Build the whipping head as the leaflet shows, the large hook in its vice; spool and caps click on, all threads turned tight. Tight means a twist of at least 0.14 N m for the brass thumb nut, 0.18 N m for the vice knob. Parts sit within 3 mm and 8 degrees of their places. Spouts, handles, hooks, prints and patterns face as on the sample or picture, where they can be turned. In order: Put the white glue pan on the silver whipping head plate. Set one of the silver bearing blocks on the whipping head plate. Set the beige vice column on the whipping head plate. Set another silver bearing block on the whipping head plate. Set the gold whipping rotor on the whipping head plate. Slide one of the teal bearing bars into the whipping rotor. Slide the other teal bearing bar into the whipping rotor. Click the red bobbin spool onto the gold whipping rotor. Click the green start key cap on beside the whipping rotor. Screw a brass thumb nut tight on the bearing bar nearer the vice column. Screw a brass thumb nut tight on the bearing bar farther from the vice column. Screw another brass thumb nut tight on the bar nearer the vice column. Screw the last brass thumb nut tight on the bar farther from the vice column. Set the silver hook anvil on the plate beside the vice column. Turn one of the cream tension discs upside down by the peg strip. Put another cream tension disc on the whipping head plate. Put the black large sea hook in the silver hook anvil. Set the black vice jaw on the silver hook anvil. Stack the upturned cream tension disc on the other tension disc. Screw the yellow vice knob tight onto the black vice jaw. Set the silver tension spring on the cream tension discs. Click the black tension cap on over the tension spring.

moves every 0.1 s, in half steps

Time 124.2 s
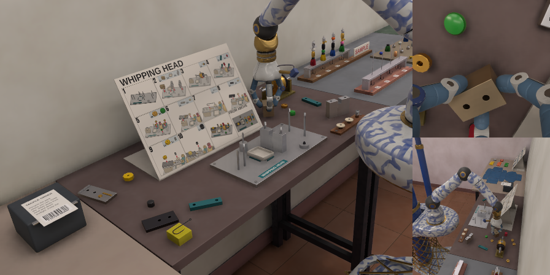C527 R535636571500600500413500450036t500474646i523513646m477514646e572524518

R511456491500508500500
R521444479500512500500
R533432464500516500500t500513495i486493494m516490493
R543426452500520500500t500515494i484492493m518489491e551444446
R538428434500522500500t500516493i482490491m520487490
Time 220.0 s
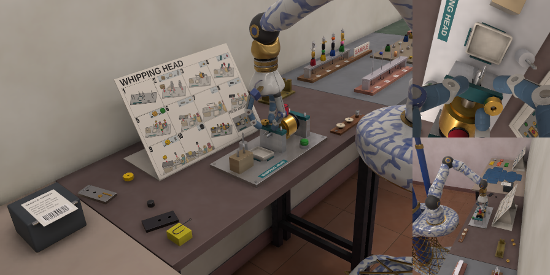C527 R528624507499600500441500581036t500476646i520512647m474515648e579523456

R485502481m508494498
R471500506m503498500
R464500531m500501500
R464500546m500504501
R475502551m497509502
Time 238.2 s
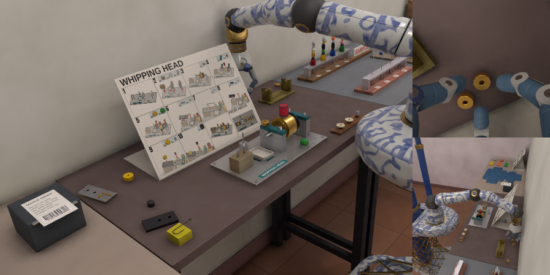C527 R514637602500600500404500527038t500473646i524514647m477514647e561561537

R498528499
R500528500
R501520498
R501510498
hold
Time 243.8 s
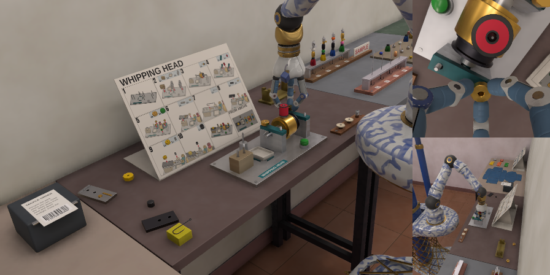C527 R546623534499600500430499572017t500482646i515508646m487508646e579515474

hold
hold
R501500502500526500500t500509496i488494494m511496495
R502500501501550498500t500510496i486493493m512496494
R500500500499564498500e479524477
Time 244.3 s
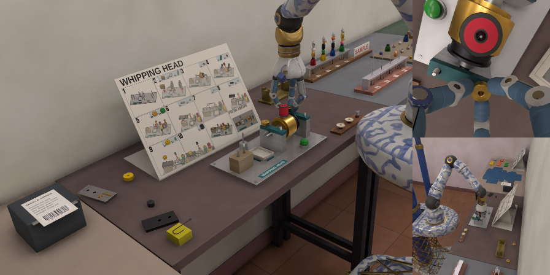C527 R546623534500600500443500582017t500482646i515507646m488508646e578517473

R499500502498560499500t500508497i489495495m508496496
R499500502500536500500t500502499i496498499m503498499
R499500502500510500500t500499500i501500500m499500500
R499500502500492500500i501501500m499501500
R499500502500482500500t500499500i502501500m499501500
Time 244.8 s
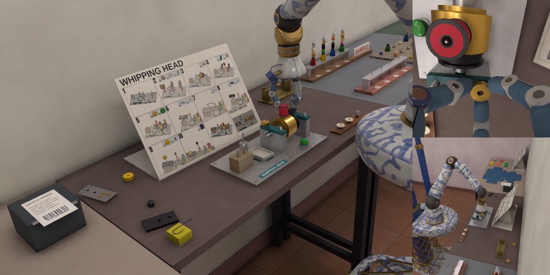C527 R546623534500600500465500594020t500480646i517507647m486508646e576519471

R499500510500464500500t500498500i502502500m498502500
R496498515500452500500t500497500i503502500m497502500e502492521
R474498511500464500500t500498499e492504512
R453498505m499501500e480516505
R448500508e476520505
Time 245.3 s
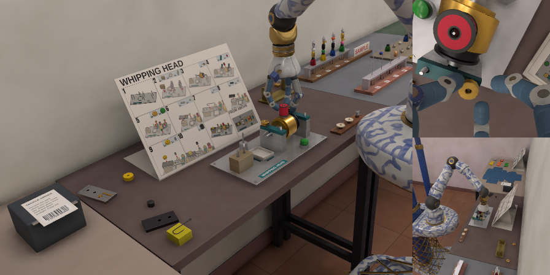C527 R542623535501600500441501581032t500469648i520509647m483510646e574519474

R461502518t500509497e476518510
R493500523t500508497e488508513
R519500522t500503499i500501500m497501500e501496513
R542500514501500502500t500500501e514484508
R555500505t500498502i500501500m497501500
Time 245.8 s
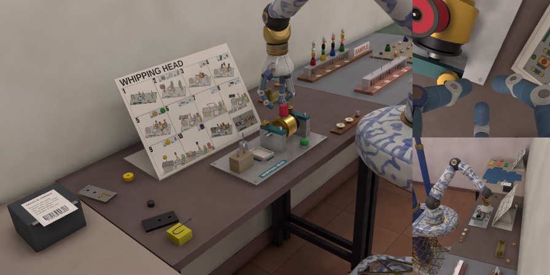C527 R541623540500600500441500581025t500482644i520510647m482511646e572520477

R554500493t500494503
R540500483t500490504
R509500477t500492503
R481500478t500498501i501501500
R457500483t500501500
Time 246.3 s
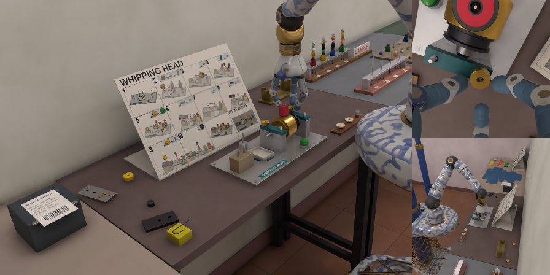C527 R547623537500600500441500581031t500475647i520511647m480512646e577517475

R446500493
R446500505t500505498
R459502519t500509497e473524509
R491500524t500508497
R521500523t500502499
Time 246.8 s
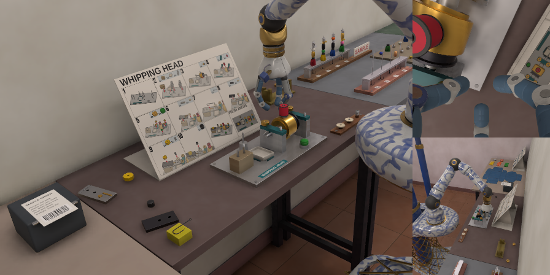C527 R537624538500600500441500581030t500478646i521511647m480512646e571522476

R544500515t500499501
R557500506
R554500493t500493503
R540500483t500489504
R509500477t500491503
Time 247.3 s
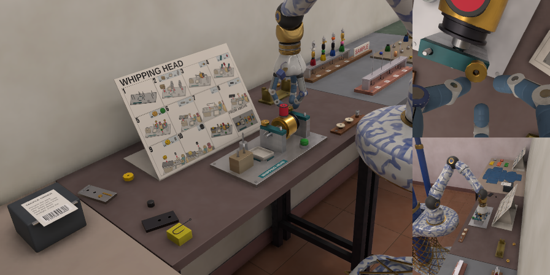C527 R548623539499600500441500581030t500477647i521511647m480512646e577516477

R481500480t500498500e495508482
R457498483t500502499e482520484
R446500493
R448500506
R461502518t500509498
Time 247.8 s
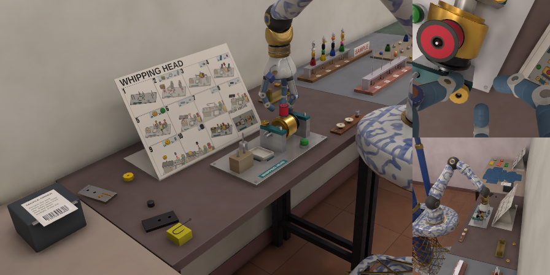C527 R539623536500600500441500581034t500471648i521511647m480512646e573520474

R491500524t500508498
R519500522t500502499
R544500515t500499500
R556500508
R556500495t500493503e522482496
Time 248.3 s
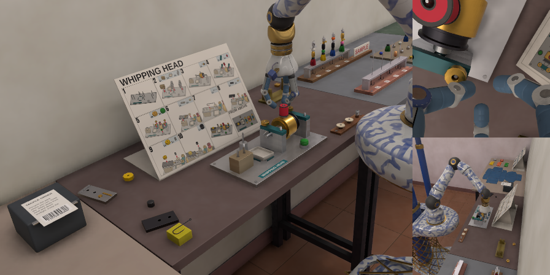C527 R544623541499600500442499581025t500485643i521511647m480512646e574518478

R540500483t500489504e518488487
R507500475t500493503
R481500478t500499500
R458500486t500501500
R445500495t500502499
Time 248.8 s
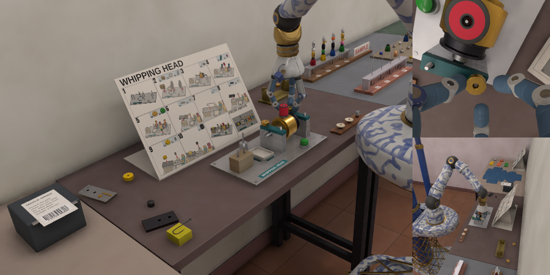C527 R545624536500600500441500581034t500472648i521511647m480512646e576518474

R446500505t500505499
R461502518t500510497
R493500525t500508498
R519500522t500502499
R542500514t500499500e510488507
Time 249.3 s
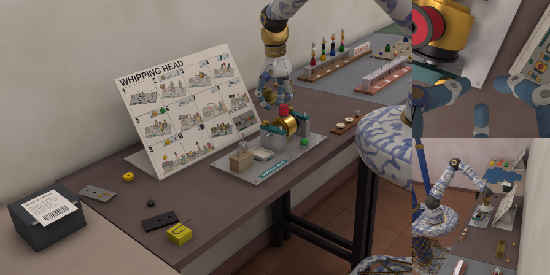C527 R539624539500600500441500581029t500479646i521511647m480512646e572521477

R556500508t500497501e518484501
R556500495t500493503
R540500483t500489504
R509500476t500492503
R481498478t500499500
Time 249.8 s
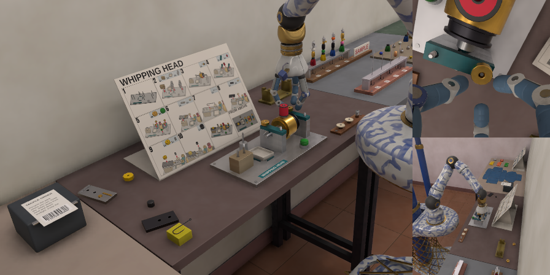C527 R548624538499600500441499581032t500475647i521511647m480512646e577517476

R456498485
R445500495t500502499
R448502506t500505499
R461502518t500510498
R491500524t500509498
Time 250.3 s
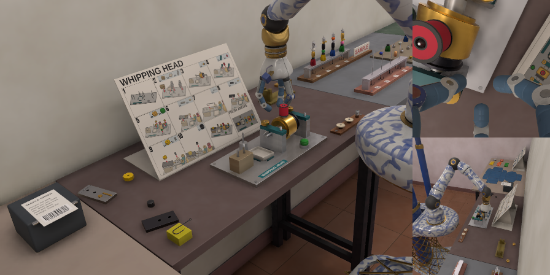C527 R537624537500600500441500581031t500475647i521511647m480512646e572521475

R519500522t500503499e497500512
R544500515t500499500
R556500508
R556500495t500492503
R539502480t500489504
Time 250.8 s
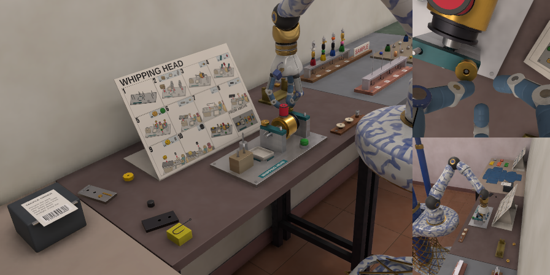C527 R547624541500600500442500581028t500480645i521511647m480512646e575518477

R508504465501496498500
R486506461501494498500t500499500
R484506470t500501499
R484504477498498501500t500499500i500499500
hold
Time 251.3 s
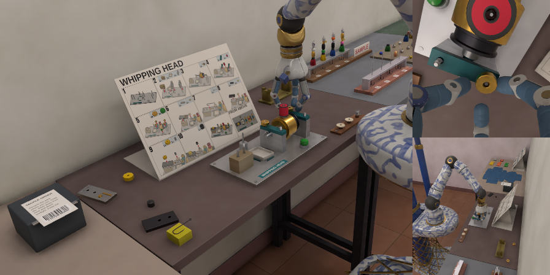C527 R549625536501600501438499578030t500479645i521514647m480512646e578517474

Rt500497502i500497500
R482502484t500496502i500496499
R482496491497508503500i499495499e495506496
R478490498497512503500t500495502
R456490496i499496499
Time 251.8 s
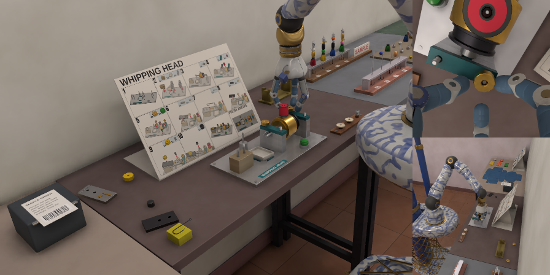C527 R548624537501600501439500579031t500476647i521511647m480512646e576518474

R433494493
R423498492i500501500
R493502494501500498500t500509497m499500500 B500500500
R514504502t500517495i501502500
Rt500517495
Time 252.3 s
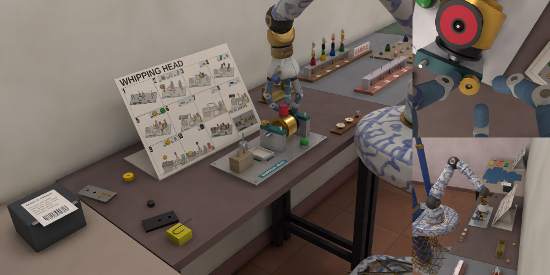C527 R544624537505600503437501577036t500469648i520511646m480512646e574519474

Rt500513496i500501501
Rt500515495
R495498503t500511496
R497498497499500504500t500508497i497498499m503498499
R500498485496500507500t500510497i492496497m508496497
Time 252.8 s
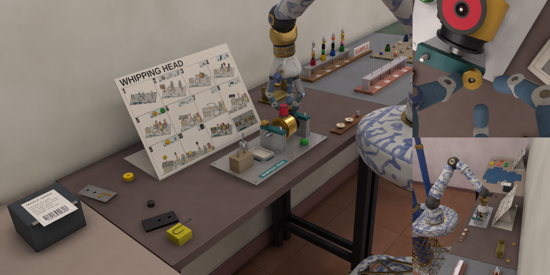C527 R545624538504600502438501578034t500471647i520512647m480511646e575519475

R502498478496502507500t500513495i488493494m512493494
R503498474t500513495i489494494m511494494
R502498480499500502500t500501500i507504502m493504503
R501498490t500498502i511503504
Rt500496503i512502504m489506505
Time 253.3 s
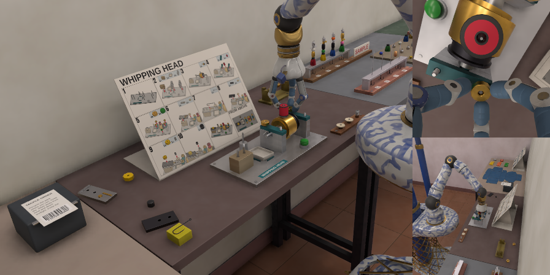C527 R546624533500600500438500578025t500478646i517512645m483510645e578516474

Rt500498501i506501502m495503502
Ri501500500m499500500
R496500501500504500500i498499500
R488500499500508500500
R474500505500508500500e480518496
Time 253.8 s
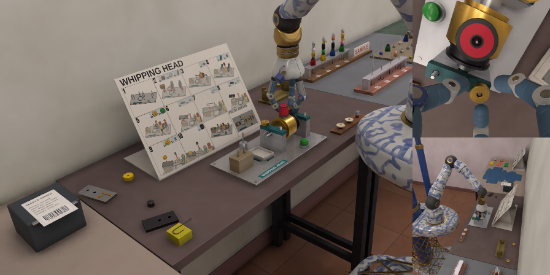C527 R545624533500600500440500580032t500476647i521512647m479512647e578517473

R458500515e470526504
R454502524e466526515
R462502531t500502499e471522521
R489500530e484510520
R518500526t500501500e498498516
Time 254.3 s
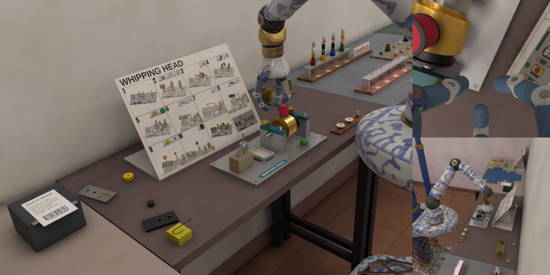C527 R537624539501600500441500581031t500476646i520512647m479512646e571522477

R543500517
R560500503
R560500486t500496501
R547500474t500492503
R515500469t500492502
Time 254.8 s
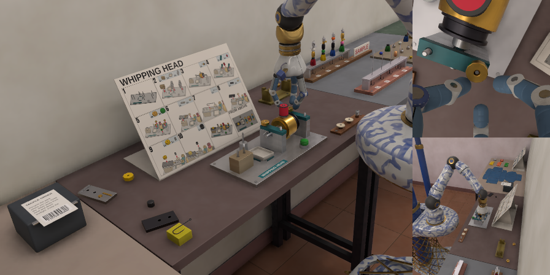C527 R549624539500600500441500581031t500477646i520512647m479512646e577517477

R484500475t500498500
R457500483t500501500e484518485
R441500496e471528494
R443500511e467528505
R455500525t500506498e470524516
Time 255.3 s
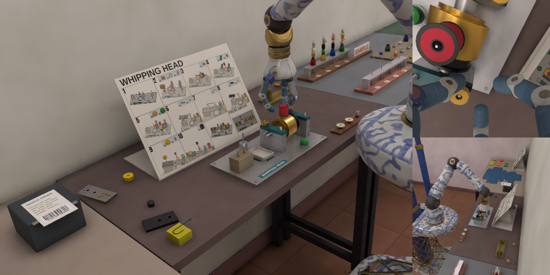C527 R539624535501600500441500581033t500473648i520512647m479512646e573521474

R485500531
R516500525t500501499
R543500517
R559500504t500499500
R562502489t500496502
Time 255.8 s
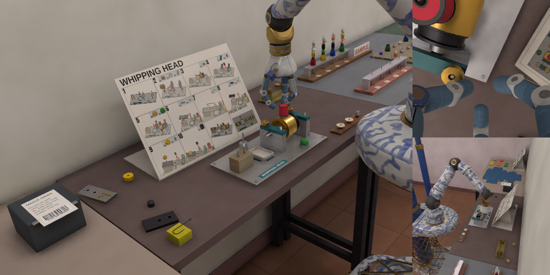C527 R543624541500600500442500581027t500483643i520512647m479512646e573519478

R547500474t500492504
R516502465500498500500t500492503e517490476
R486506463500494500500t500498500e503504474
R479506471t500501499
Ri501498499
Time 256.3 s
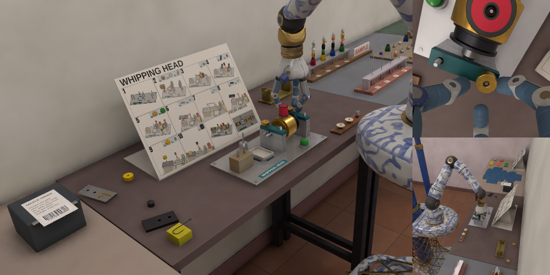C527 R549625536500600501439499579031t500478646i520514647m479512646e577517474

R481502480498500501500t500498501i501497499
Ri501496499
Rt500497502
R476498481498508501500t500496502i501495500
R469492479497510503500i501494500
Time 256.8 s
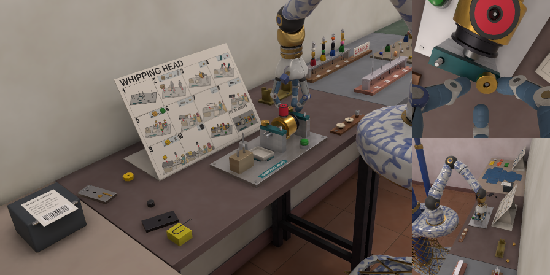C527 R549625536502600502438500578031t500478646i520514647m479512646e577517474

R453492482497510503500
R434494492t500497501
R421496498i499499499
R499502489500502500500t500507498i499502500m501500500 B500500500
R511504476t500517496
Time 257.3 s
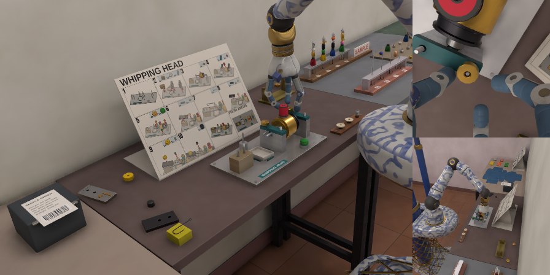C527 R546624539505600503435501576038t500465650i520510646m479512646e575519475

Rt500516495
Rt500509496
Rt500508497
R496498499499504502500t500504498i500501500
R499496502499496504500
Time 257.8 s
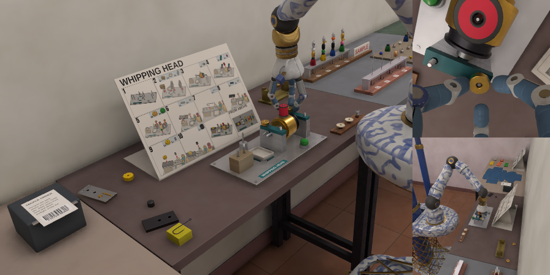C527 R547624536504600503437500578029t500478646i520511647m480512646e576518474

R501492502497488503500t500503499
R500492492495486505500
R496496478495488505500e515490498
R494500477497492503500t500501500
R497504489t500498501
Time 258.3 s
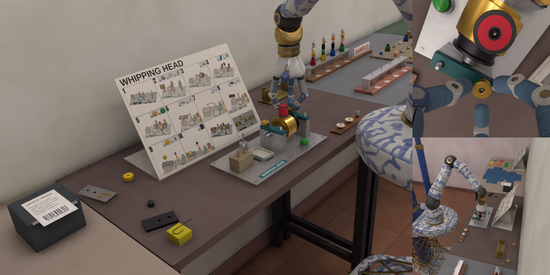C527 R546623533500600500430500571028t500481645i520512647m480512646e579516474

Rt500496501
R500502500
hold
hold
R500502500499452502500t500501500i499499500m501499500
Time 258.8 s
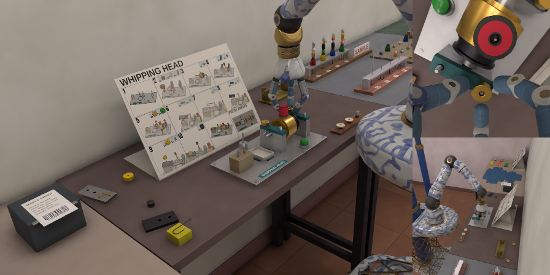C527 R546624533500600500430500571030t500477646i520512647m480512646e579516475

R500504500499412502500t500502500i496498499m503498499
R501502502500434500500t500508497i489494495m510494495e510486522
Rt500503500i496498500m503498500
R500500500500500500500t500503501i502501501m501499502
Rt500498501i501500500m499501501
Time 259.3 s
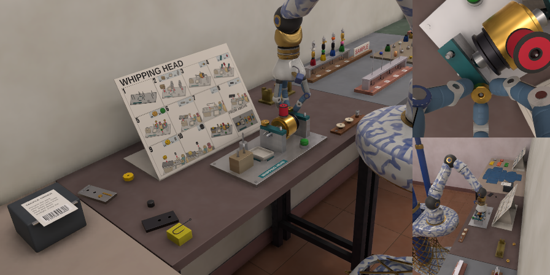C527 R546624533500600500407500538021t500481646i516510646m484509646e581513479

Rt500505498i492495496m508496496
Rt500512495i483490492m515492492
R500500500500504500500t500509497i487492495m511494495
R500498500500520500500t500507497i489493495
R500500500500538500500t500509496i487492493m511493494
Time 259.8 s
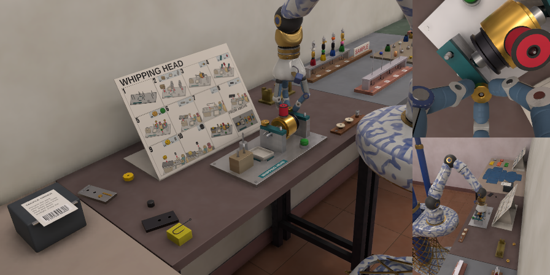C527 R546624533500600500410500543017t500483646i515509646m487508645e581513478

R501500498500550500500t500510495i485491492m512492493
R501500498501554498500i485492492e486516477
R501500498501556498500
R500500500500556500500i485491491m513491492
R502500501500556500500t500512494i483490490m515490491e487518480
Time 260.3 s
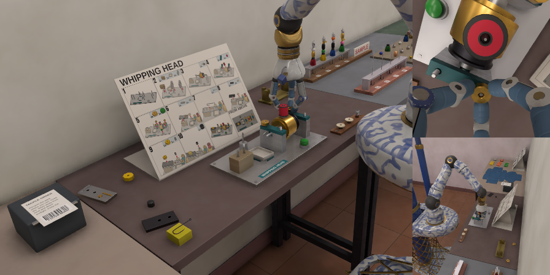C527 R546624533500600500440500580016t500484645i514509646m487508645e578516474

R500500500500556500500t500510495i485491491m513491492
R501500498500556500500i486492492m511492493
R500500500500552500500
R500500500500534500500
hold
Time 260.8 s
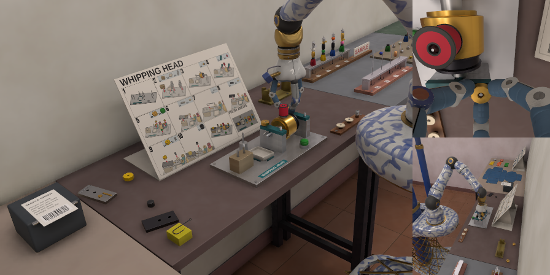C527 R546624533500600500481500598016t500484645i514509646m486508645e575520470

Rm512492493
Ri487491493
Rt500507497i490493495m509494495
R500500500500496500500t500502499i496498499m503498499
R501500498500494500500t500499500i500501500m499500500e497504497
R501500498500490500500t500499500i501501500m499501500
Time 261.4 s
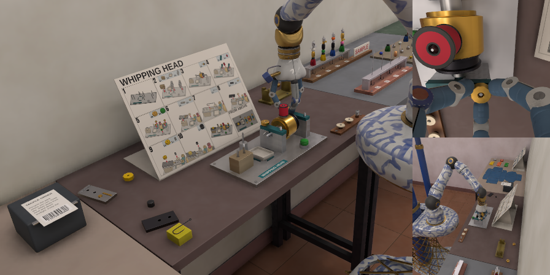C527 R546624533500600500479500598019t500482646i515509646m485508646e575520470

R500500500500482500500t500498500i501501500m499501500
R500500500500456500500t500498500i502501500m498501500
R500500500500430500500t500497500
R500500500500416500500e518476526
R501498502500414500500t500499500i500499499m501500499
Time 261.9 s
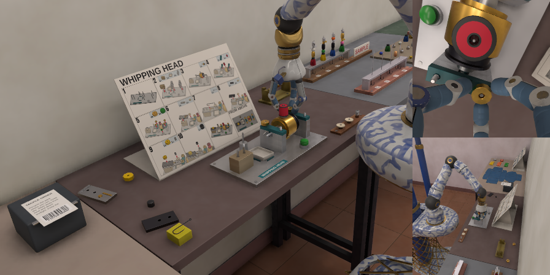C527 R546624533500600500438500579024t500479646i517511646m483510646e578517474

R500498500500414500500t500501500
R500500500500420500500t500501501i499498501m500500501e518480526
R500500500500452500500t500503501i498498501m501499502
R500500500500486500500t500503501i497498501
Rt500504500i496497500m504498500
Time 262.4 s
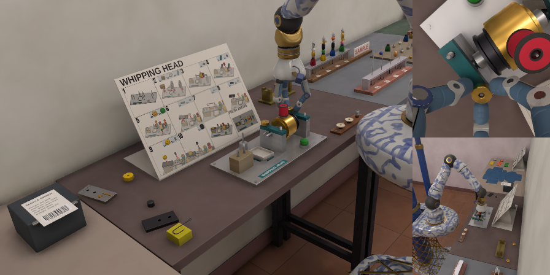C527 R546624533500600500407500537021t500482647i516509647m484509647e581513479

Rt500505500i499500500m505497500
Rt500501500i498499499m501499500
Rt500506497i490494495m509495495
Rt500512493i481489489m517490489
R499502502500502500500t500517491i477487485m522487485
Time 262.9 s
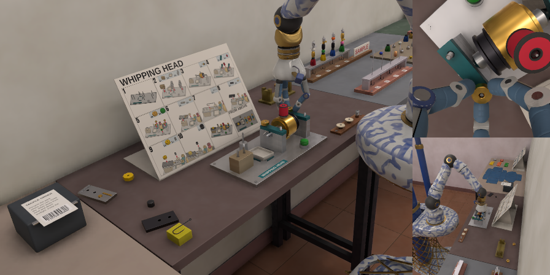C527 R546624533500600500407500538016t500484646i514508647m486508646e581513479

R499500502500506500500t500514493i481489488m518489488
R499500502500520500500t500514493i480490488m519489488
R499500502500536500500t500516492i478489487m521488487
R499500502500550500500e488514482
R500500500500556500500
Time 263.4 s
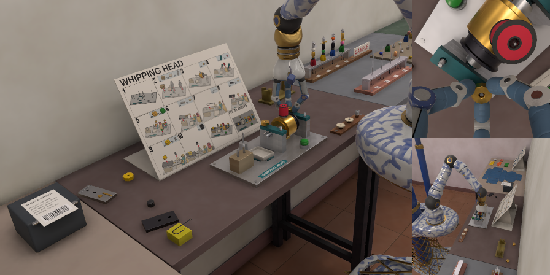C527 R546624533501600500422501562015t500484646i515506646m487509646e580514477

R500500500500558500500i476491486m519487487
R500500500502556501500e485516479
R500500500502556501500
R499502502500556500500
R499502502500558500500e487520482
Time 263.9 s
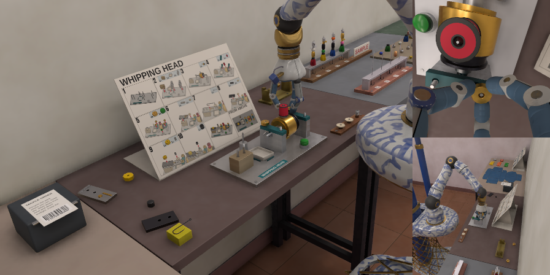C527 R546624533500600500462500592016t500484646i516505646m487509646e576518472

R499502502500554500500i475493487m519486487
R500500500500534500500i474496486
hold
Ri473499486m519484486
hold
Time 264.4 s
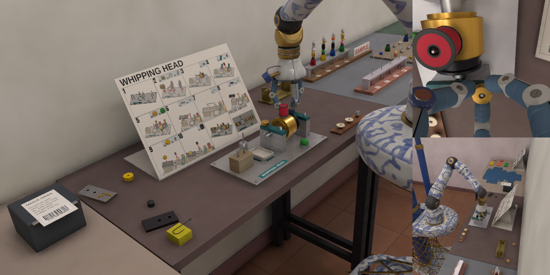C527 R546624533500600499481500598016t500485646i516503646m487509646e575521470

Rt500511494i479496489m515488490
Rt500504498i493500497m505496497
R499500502502496499500t500499500i501500500m500501500
R499500502502490501500t500499500i501501500m499501500
R499502502500480500500t500499500i502501500m499501500
R499502502500456500500t500498500i502501500m498501500e505490512
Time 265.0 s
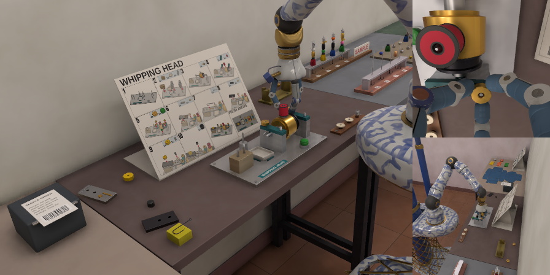C527 R546624533500600500474500597020t500482646i518504646m485510647e576520470

R499502502500430500500t500495500i505503500m496503500
R502502501500414500500t500494500i503505500m496502500
R503500503500412500500t500496501i500504500m498500500e519476528
R502500501500412500500t500497501
R500500500500420500500t500500501i496501500m502498500
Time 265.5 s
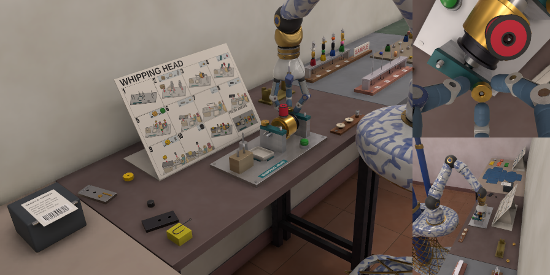C527 R546624533500600500417500556028t500478646i520509646m481511647e580514477

R499500502499450502500t500503501i495500500m504497500
R499502502499486502500t500504500i495499500m504497500
R500502500t500505500i496498500m504497500
Rt500505500i500501500m505497500
Rt500499500i500501500m505497500
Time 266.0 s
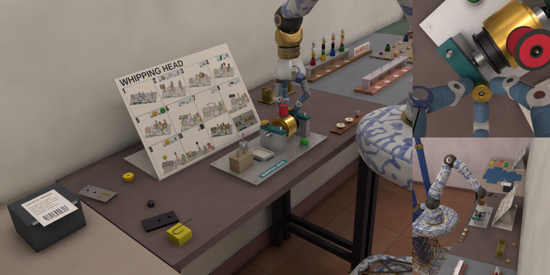C527 R546624534500600500407500538019t500482647i517509647m486508647e582512480

Rt500503499i494497498m504497498
Rt500510495i485491492m512493492
Rt500517492i478487487m520489486
R499502498500504500500t500518491i476486485m522488485
hold
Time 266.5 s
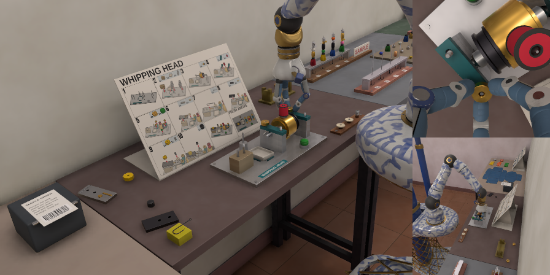C527 R546625534500600500408500539016t500484646i515508646m487507646e581513479

R499502498500506500500
R501502498500520500500e493510488
R501502498500536500500
R499502498500548500500
R499502498500556500500
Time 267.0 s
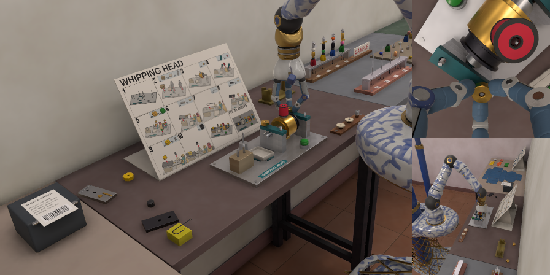C527 R546625533500600500421500561015t500484646i514509646m487506646e580515477

R499502498500558500500
R498502499500558500500t500516492i479485486m523490485e483518479
R498502499500558500500
R498502499500560500500
R498502499500560500500
